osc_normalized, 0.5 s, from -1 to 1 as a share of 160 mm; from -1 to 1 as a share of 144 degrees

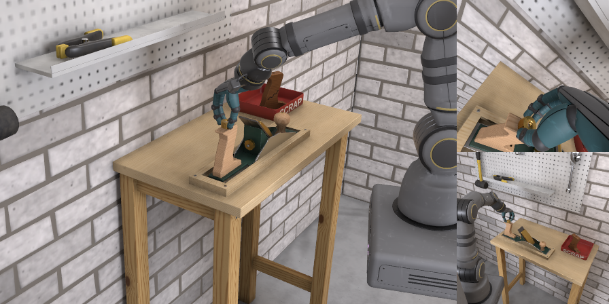R 502 -31 141, 0 0 -100, 77 -64 0, 17, tips 15 26 104, 20 54 105, 5 56 105. Base. Camera 247 1173 669, 18 -88 -44, -98 -22 3

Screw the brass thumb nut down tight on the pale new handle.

[-0.002, 0.004, 0.000, 0.000, 0.000, 0.000, 0.12, -0.033, -0.183, 0.039, 0.011, 0.110, 0.014, 0.006, 0.123, 0.022, 0.000, 0.000, 0.000]
